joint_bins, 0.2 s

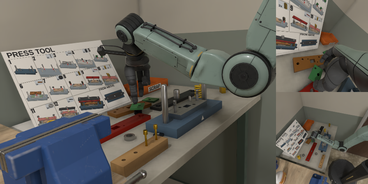R joints -53 18 98 -32 -95 52, 496 389 73, 0 -1 -100, 99 -14 0, 67, tips 19 13 149, 30 99 150, 8 99 150, -13 48 80. Torso joints 688. Base. Camera -389 382 306, 97 0 -24, -2 -100 -8

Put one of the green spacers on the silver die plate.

128 125 122 128 136 133 149 128 128 128 128 128 128 128 128 128 128 128 128 128 128 128 128
